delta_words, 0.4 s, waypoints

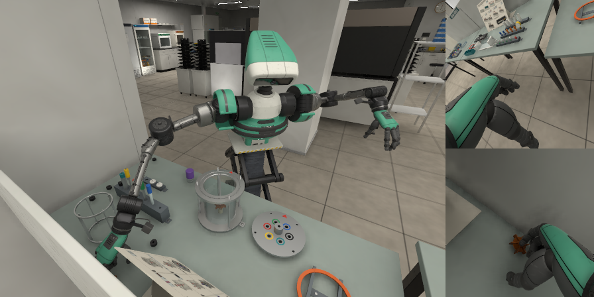R -349 677 368, -1 100 -2, -53 -2 -85, 37, tips 15 12 124, 15 85 125, 6 43 74, -10 41 66, -22 39 59. L 692 440 798, 0 100 0, -22 0 98, 96, tips 15 12 123, 21 -106 124, 4 -106 125, -13 -107 122, -28 -104 102. Base. Camera 703, 0 51 86, 100 1 0

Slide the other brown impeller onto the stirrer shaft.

R right 6 down 2 away 23 tipaway 1 close 1t500500501i501496500m500500500r500500500l501500500 L right 0t500500500i500500500m500500500r500500500l500500500
